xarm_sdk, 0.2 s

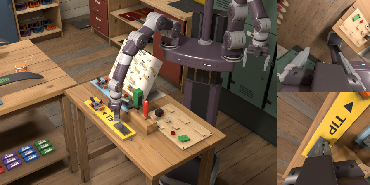R 491 -346 60, -1 0 -100, -97 -24 1, 8. L 249 333 429, 0 0 -100, 0 -100 0, 94. Base. Camera 2002 431 1346, -77 -33 -55, -39 92 0
right.set_servo_cartesian([490.6, -345.8, 59.6, 179.4, 0.3, -75.9])
right.set_gripper_position(70)
left.set_servo_cartesian([248.7, 333.1, 428.8, -179.8, 0.2, 0.0])
left.set_gripper_position(850)
base.move(0.0, 0.0, 0.0)

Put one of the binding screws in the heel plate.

right.set_servo_cartesian([492.0, -345.2, 52.7, 179.8, 0.1, -75.9])
right.set_gripper_position(3)
left.set_servo_cartesian([248.5, 333.2, 428.7, -179.8, 0.3, 0.0])
